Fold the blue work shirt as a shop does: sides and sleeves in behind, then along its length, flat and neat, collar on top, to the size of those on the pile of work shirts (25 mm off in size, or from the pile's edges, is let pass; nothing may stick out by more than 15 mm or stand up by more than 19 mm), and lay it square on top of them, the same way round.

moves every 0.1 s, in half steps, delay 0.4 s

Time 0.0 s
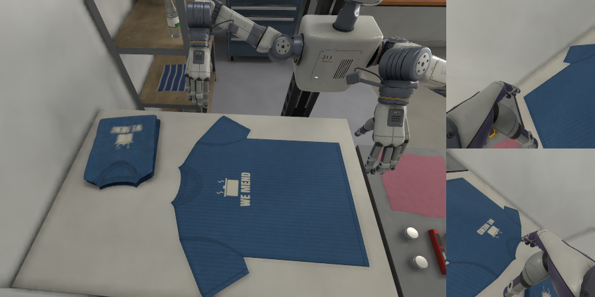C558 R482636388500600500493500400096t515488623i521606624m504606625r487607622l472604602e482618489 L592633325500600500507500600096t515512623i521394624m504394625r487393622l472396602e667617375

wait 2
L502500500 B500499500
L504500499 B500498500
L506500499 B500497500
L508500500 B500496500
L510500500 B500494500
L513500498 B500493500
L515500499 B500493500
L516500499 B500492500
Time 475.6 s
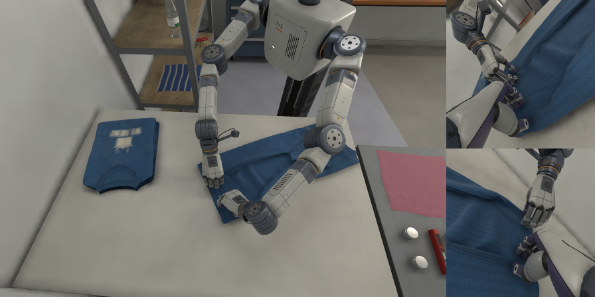C558 R490710341500600500518500402016t516533623i521563624m504566625r487563621l473565609e487647445 L504709310477597494547505412027t515474624i521432625m504432626r488431622l473430610e577653347

Rl500498500
Rm500499500 Li500500501
R498508500r500499500
hold
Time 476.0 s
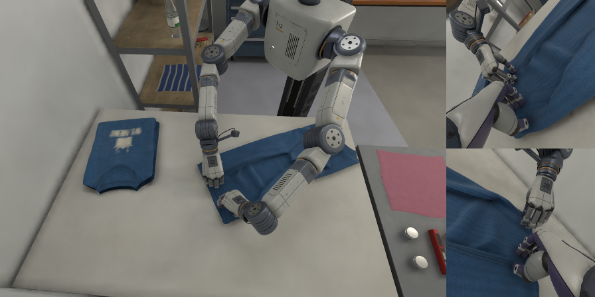C558 R490710341500600500518500402016t515532623i521563625m504565625r487560622l472562609e487647445 L504709310477597493547505412027t515474625i521432625m504432626r488431622l473430610e577653347

R498506500 Lt501500500
Rt500497501 Lt501493500i500507500m500506500r500505500l500505500
L501506496
L502506492i500508499m500506499r500505500l500505500
Rl500499500 L502506492t500494499i500508499m500506499r500505500l500506500
R498508502 L504506493t500494500m500505500r500505500l500506500
L504506493i500507499m500504500r500505500l500506500
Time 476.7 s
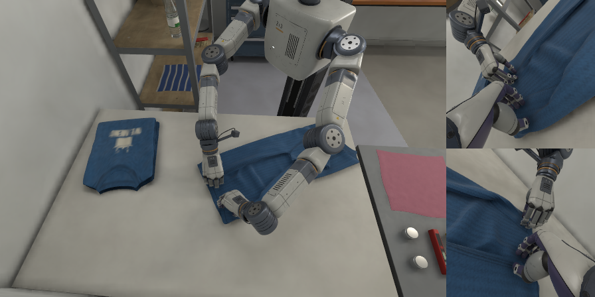C558 R490710341500600500518500402016t515532623i521562625m504564625r487558622l472560609e487647445 L504709310477597493547505412024t515473625i521434626m504434626r488433622l473431610e577653347

L504506493t500495499i500507499m500505500r500505500l500506500
L504506493t500493499i500507499m500505500r500505500l500506500
L504508493m500505500r500505500l500506499
L504508491t501495500i500501499m500506500r500505500l500506499
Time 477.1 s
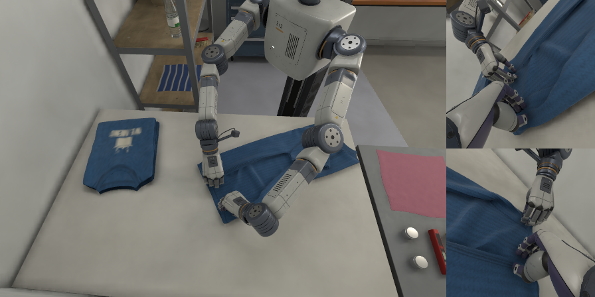C558 R490710341500600500518500402016t515532623i521563625m504564625r487558622l472560609e487647445 L504709309477597494547505412009t515466625i521441626m504442625r488440622l473439610e576652348

L504506493t501494500i500501499m500506499r500505500
Lt501493500m500506499r500505500
L501508496t501493499
Lt502484493i499511496m501505497
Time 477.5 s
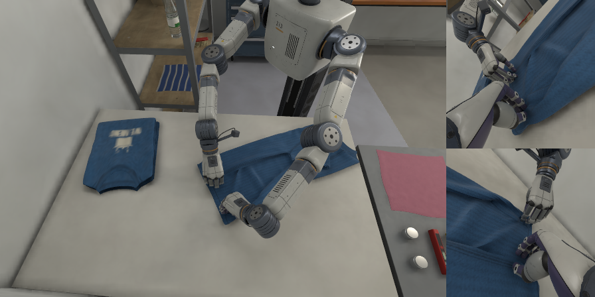C558 R490710341500600500518500402016t515532623i521563625m504564625r487558622l472559609e487647445 L505709308477597494547505412001t514461625i521445626m504446626r488446622l472447609e574651348

Lt504468485i498521492m501510495
Lt506459476i498528488m501513493
L500506498t507461478
Lm502510494
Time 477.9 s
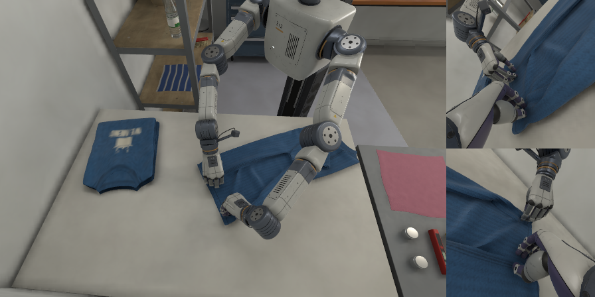C558 R490710341500600500518500402016t515532623i521563625m504564625r487558622l472559609e487647445 L505709307477597494547505412000t514457626i521442626m504452626r488452622l472451609e573650348

hold
hold
L500500500i498527487
L500496502
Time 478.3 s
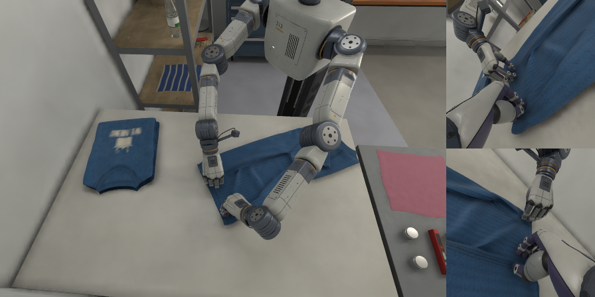C558 R490710341500600500518500402016t515532623i521563625m504564625r487558622l472559609e487647445 L505709307477597494547505412000t515448623i520444627m504454625r488453622l472451609e573650348

L498492502
L497484504
L495478505
R498506500 L495478505500500498500
L495478503
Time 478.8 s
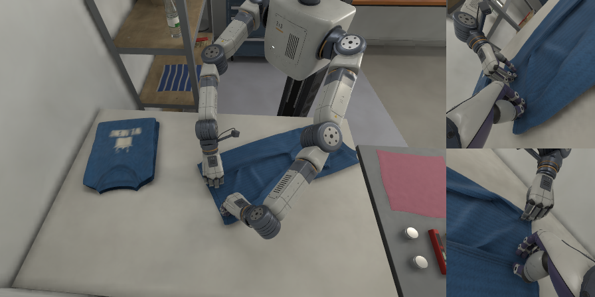C558 R490710341500600500518500402016t515532623i521563625m504564625r487558622l472559609e487647445 L505709308478597494547505412000t515447622i522444627m505454625r488453622l472451609e575651347

L495480503
L497484504502500500500
L497488504t500508502i499505498m499496500r500497500l500499500
Lt500510502l500497500
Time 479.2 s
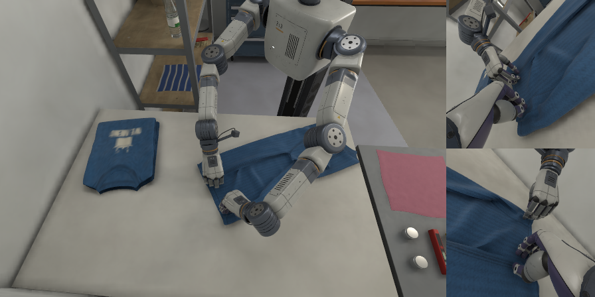C558 R490710341500600500518500402016t515532624i521563625m504564625r487558622l472559609e487647445 L504704309478597493547504412000t515447622i522444627m505454625r488453622l472451609e577650346

L498500500t500504500i499508498m500497500r500497500
Lt502484492i498517494m500502498
Lt502481491i498518493m500503498
Lt501491496i498512496m499500500
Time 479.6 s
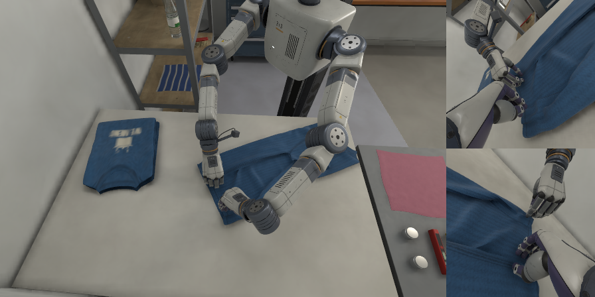C558 R490710341500600500518500402016t516532624i521563625m504564625r487558622l472559609e487647445 L504701309478597494547505412000t515448623i522443627m505454625r488452622l472450609e578650346

Lt500500499i498507498m500498501
Lt499506501i498503499m500496502
hold
Lt499503500m500497502
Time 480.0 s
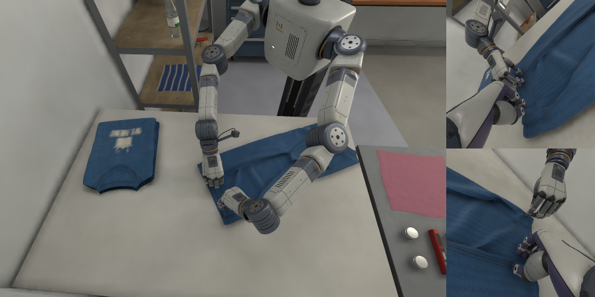C558 R490710341500600500518500402016t516532624i521563625m504564625r487558622l472559609e487647445 L504701309478597494547505412000t515450622i523446627m504454623r488449622l472448609e578649346

Lt499502500i499504499
hold
Lm499496501
hold
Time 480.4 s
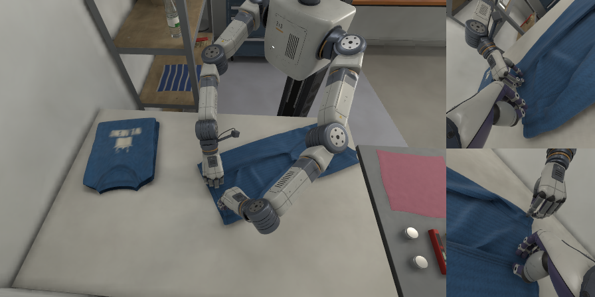C558 R490710341500600500518500402016t516532624i521563625m504564625r487558622l472559609e487647445 L504701309478597494547505412000t515453622i523445627m504454624r488449622l472448609e578650346

Lm499496502
Li500503499
hold
Lt499502500
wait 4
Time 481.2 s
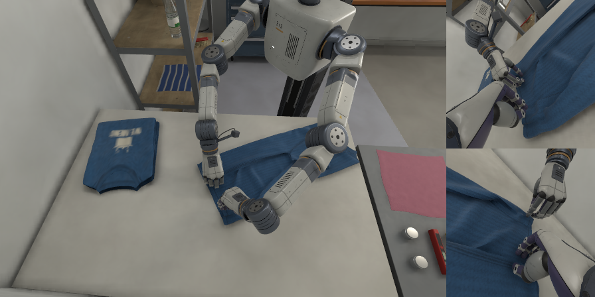C558 R490710341500600500518500402016t516532624i521563625m504564625r487558622l472559609e487647445 L504701309478597494547505412000t515454622i523446627m503453624r488449622l472448609e578650346

Lt499500500
hold
hold
hold
hold
Li499502499
hold
hold
hold
Lm501500500
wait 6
Li500503500
hold
hold
hold
hold
hold
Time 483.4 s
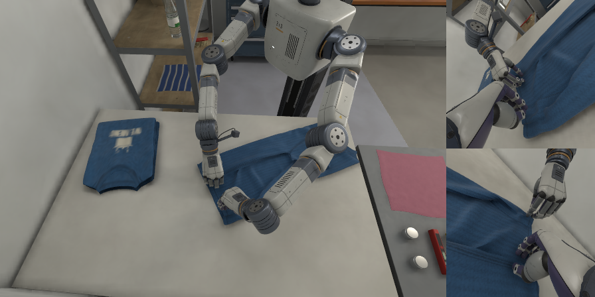C558 R490710341500600500518500402016t516532624i521563625m504564625r487558622l472559609e487647445 L504701309478597494547505412000t515455622i523447626m504450625r488449622l472448609e578650346

Lm499500500
hold
hold
Lt500499500
hold
Lm501500500
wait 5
L500500500500494498500t500502500i500500499m500498500r500498500l500497501
L500500500502490498500t499513502i500491501m499488502r499488501l498490502
L500502500502488498500t499525502i501480501m499478501r500483500l500481501
L500502500502486498500t500526501i499481500m500476500r500481500l501478499
L500500500502484498500t500516500i499485499m501486499r501489499
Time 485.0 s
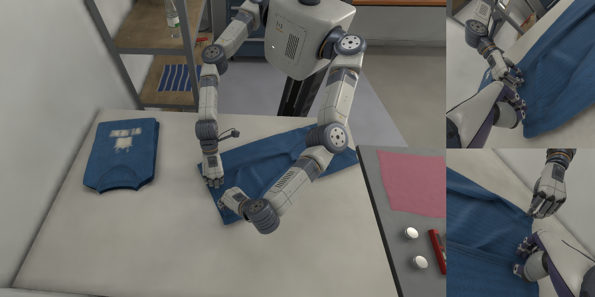C558 R490710341500600500518500402016t516532624i521563625m504564625r487558622l472559609e487647445 L504701309479598494548505413000t515455622i523447626m504450625r488449622l472447609e578650346

L500500500502484498500r500491499
L500502498503482496500t500502500i499496499r500495500
L498502500503478496500t501500500i499499499l500499500
L498500502503478496500r500499500
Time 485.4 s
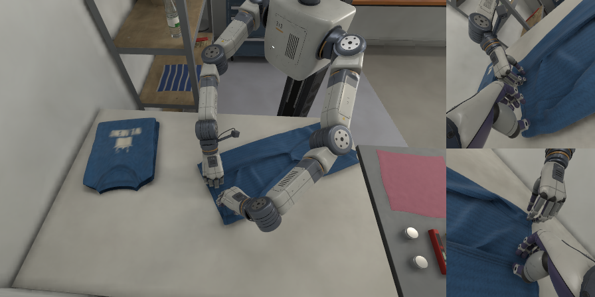C558 R490710341500600500518500402016t516532624i521563625m504564625r487558622l472559609e487647445 L504701310480598494556506417037t514480624i523429627m503427626r487430622l472426610e581651345

L500500500503476496500i500501500
L500502500505474497500
L500502500505470497500e532504494
L498500500505468497500
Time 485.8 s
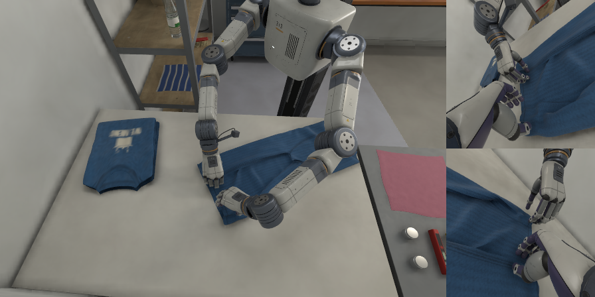C558 R490710341500600500518500402016t516532624i521563625m504564625r487558622l472559609e487647445 L504701310484599493569506428044t515483624i521423625m504424626r488423622l472421609e587654344

L500502500505468497500
L500502502505468497500
L500500500505466495500
L500502500505464495500
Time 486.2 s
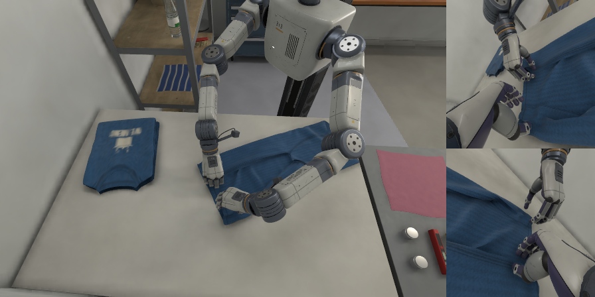C558 R490710341500600500518500402016t516532624i521563625m504564625r487558622l472559609e487647445 L504700310489599493583506445044t515483624i521424625m504424626r488423621l472421609e594655343

L500502500505464495500
L498502500505466495500
L500500498505466495500
L500502500505466495500
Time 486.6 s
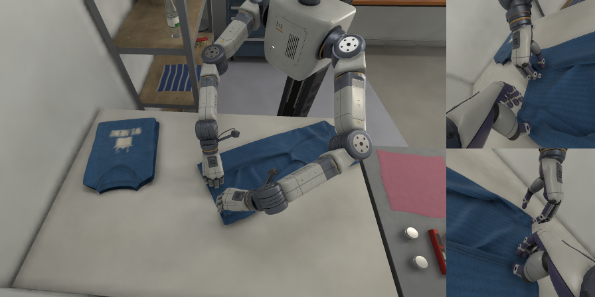C558 R490710341500600500518500402016t516532624i521563625m504564625r487558622l472559609e487647445 L504701310493600494593504465044t515483624i521424625m504424626r488423621l472421609e598656343

L500502500505468497500
L500504500502476498500e509492496
L500506500502484498500
L500510500502488498500
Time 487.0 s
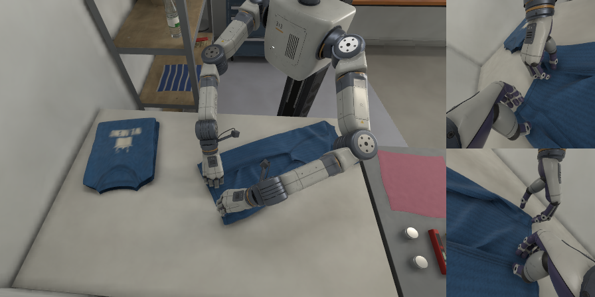C558 R490710341500600500518500402016t516532624i521563625m504564625r487558622l472559609e487647445 L505701310498600497600502490044t515483624i521424625m504424626r488423621l472421609e602655343

L500514500500492500500
L500516500500494500500
L500516500500494500500
L500516500502494500500
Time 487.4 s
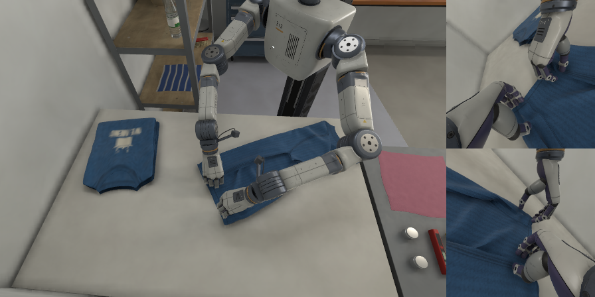C558 R490710341500600500518500402016t516532624i521563625m504564625r487558622l472559609e487647445 L505702311500600499600500507044t515483624i521424625m504424626r488423621l472421609e604654342

L500514500502494500500
L500512500500494500500
L500512500500496500500
L500512498500496500500
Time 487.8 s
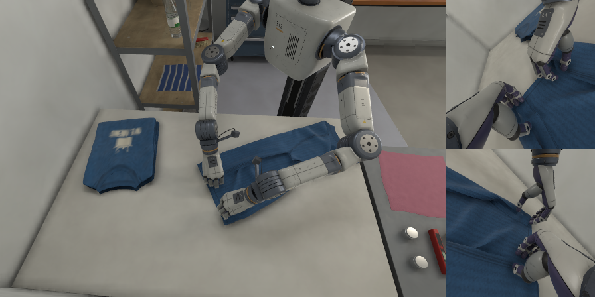C558 R490710341500600500518500402016t516532624i521563625m504564625r487558622l472559609e487647445 L505705311500600500599500513044t515483624i521424625m504424626r488423621l472421609e605656343

L498510500500496500500
L498506500
L500504500
hold
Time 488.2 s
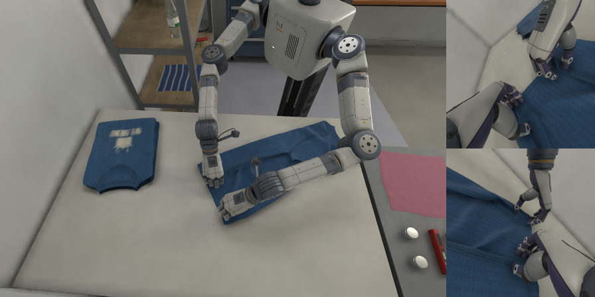C558 R490710341500600500518500402016t516532624i521563625m504564625r487558622l472559609e487647445 L505707311500600500599500516044t515483624i521424625m504424626r488423621l472421609e605656343

hold
hold
L498502500
L498506500
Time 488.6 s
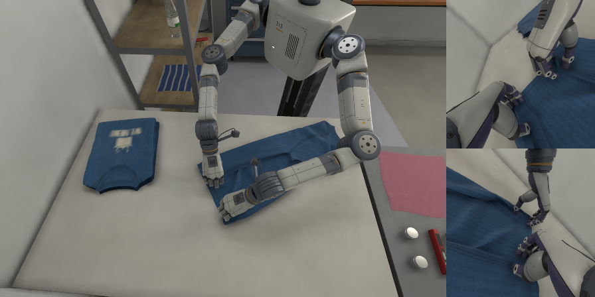C558 R490710341500600500518500402016t516532624i521563625m504564625r487558622l472559609e487647445 L505708311500600500598500517044t515483624i521424625m504424626r488423621l472421609e605657343

L498508498
L500508498
L500508500m500499500
L500508500
L500510500t500499501m500499500
hold
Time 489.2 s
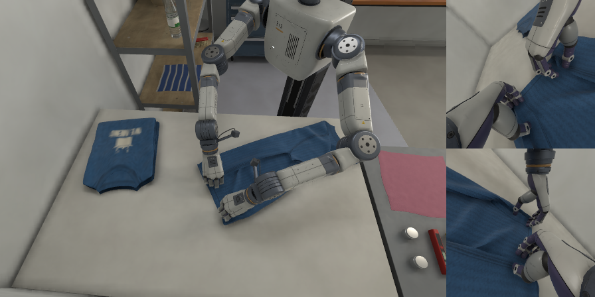C558 R490710341500600500518500402016t516532624i521563625m504564625r487558622l472559609e487647445 L505709311500600500598500517044t515483624i521424625m504424626r488424621l472421609e605657343

hold
hold
R498508500 Li499500500
hold
hold
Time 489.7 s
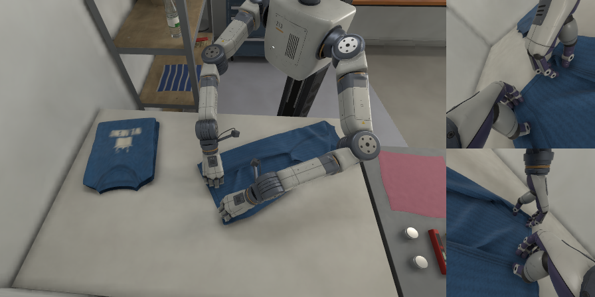C558 R490710341500600500518500402016t515532624i521563625m504564625r487558622l472559609e487647445 L505710311500600499598500517043t515483625i521424625m504424625r488424621l472421609e605658344

Lt501494500i500505500m500505500r500504500l500505500
hold
Lt500493500i500505500m500505500r500505500l500505500
Lt500494499i500506500m500505500r500505500l500505500
Lt500493499m500505500r500504500l500505500
Li500506500m500505500r500505500l500505500
L498508498t500495500i500506500m500505500r500504500l500505500
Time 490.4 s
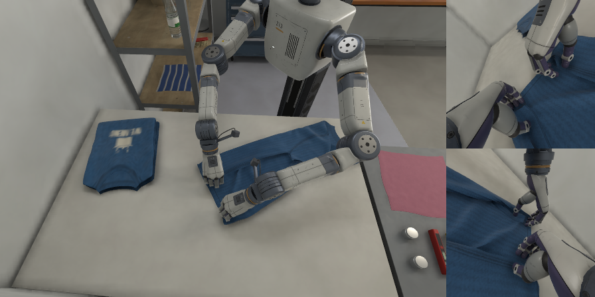C558 R490710341500600500518500402016t515532624i521563625m504564625r487558622l472559609e487647445 L505710311500600499598500517037t515480625i521428626m504428625r488427621l472426609e605658344

Li500506500m500505500r500504500l500505500
Lt500495500i500506500m500505500r500504500l500505500
Lt500494499i500507499m500505500r500504500l500505500
Lt500494499i500507499m500505500r500504500l500505500
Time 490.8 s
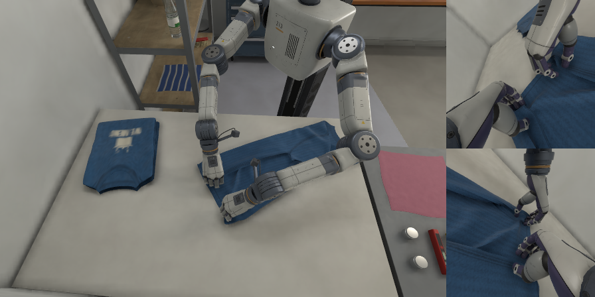C558 R490710341500600500518500402016t515532624i521563625m504564625r487558622l472559609e487647445 L505710311500600499598500517025t515474624i521435626m504434625r488434621l472433609e605658344

Lt500494500i500506500m500505500r500504500l500505500
Li500505500m500505500r500504500l500505500
Lt500494500i500506500m500505500r500504500l501505500
Lt500498499i500507499m500505500r500505500l501505500
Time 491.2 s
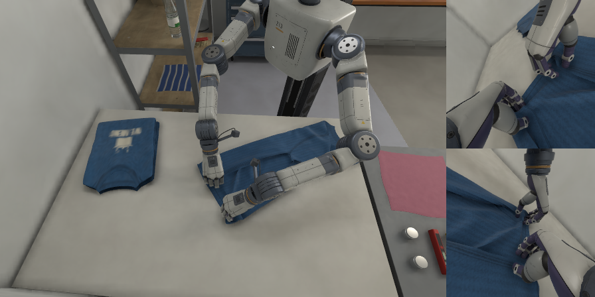C558 R490710341500600500518500402016t515532624i521563625m504564625r487558622l472559609e487647445 L505710311500600500598500517016t515472624i521441626m504439625r488438621l472438609e605658344

Li500508498m500506500r500505500l500505500
Lm500506499r500505500l500505500
Lm500506499r500505500l500504500
Lt500494499i500502499m500502499r500506500
